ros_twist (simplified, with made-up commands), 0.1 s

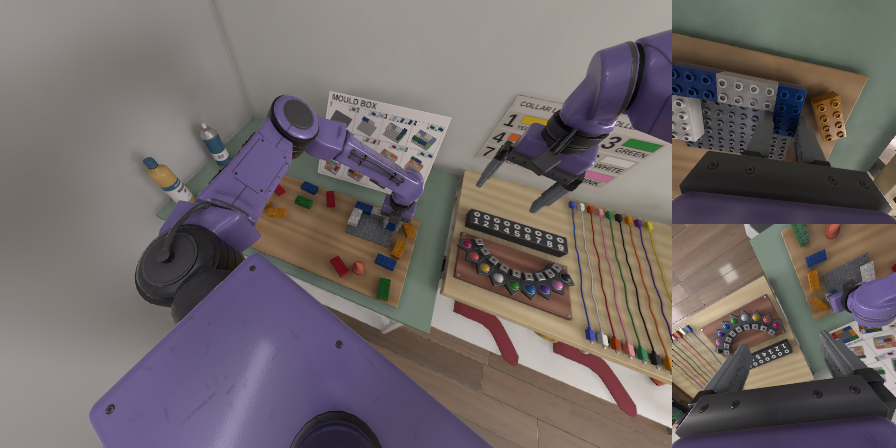R 538 -56 355, 0 0 -100, 0 100 0, 94. L 532 132 36, 0 0 -100, 27 -96 0, 31. Base. Head 38 59. Camera 103 41 703, 40 31 -86, 61 -79 0

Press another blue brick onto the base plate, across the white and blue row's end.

right_twist: {linear: {x: 0.000, y: 0.000, z: 0.000}, angular: {x: 0.00, y: 0.00, z: 0.00}}
right_gripper: {position: 0.094}
left_twist: {linear: {x: 0.002, y: -0.002, z: -0.006}, angular: {x: -0.04, y: 0.01, z: 0.02}}
left_gripper: {position: 0.041}
cmd_vel: {linear: {x: 0.000, y: 0.000}, angular: {z: 0.00}}
head: {pan: 0.00, tilt: 0.00}
